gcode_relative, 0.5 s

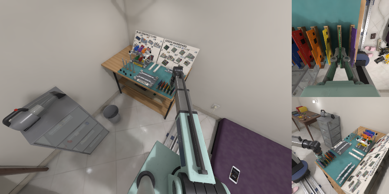R 697 349 54, 0 0 -100, 0 -100 0, 1. Base. Camera 15 210 826, 47 32 -82, 56 -83 0

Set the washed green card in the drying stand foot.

G91 G1 X0.3 Y1.1 Z37.6 A0.0 B0.0 C0.0 S0.0
